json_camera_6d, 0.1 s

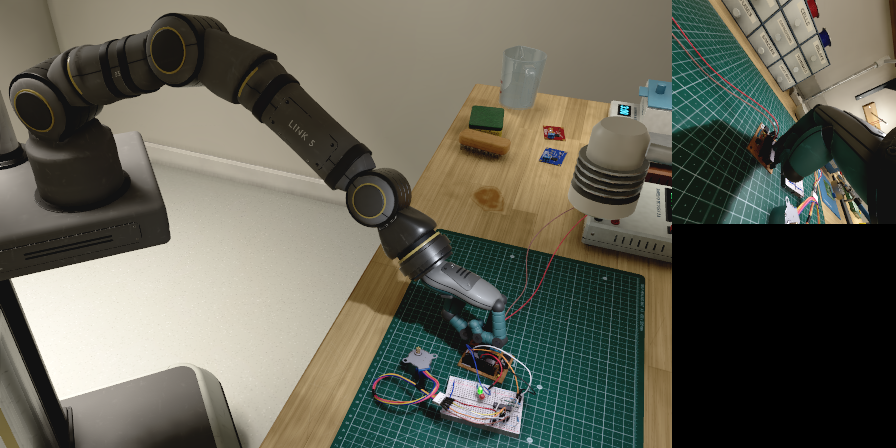R 170 148 717, 14 95 28, 82 5 -57, 0, tips 18 37 68, 14 40 105, 5 37 63. Camera 559, 0 -82 -58
{"arm": {"position": [0.170, 0.148, 0.717], "rotation": [0.556, -0.304, 0.774, 0.820, 0.048, -0.570], "gripper": 0.000, "thumb": [0.018, 0.037, 0.068], "index": [0.014, 0.040, 0.105], "middle": [0.005, 0.037, 0.063]}}

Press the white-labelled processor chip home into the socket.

{"arm": {"position": [0.170, 0.148, 0.716], "rotation": [0.556, -0.304, 0.774, 0.820, 0.048, -0.570], "gripper": 0.000, "thumb": [0.018, 0.037, 0.068], "index": [0.014, 0.039, 0.105], "middle": [0.005, 0.037, 0.063]}}
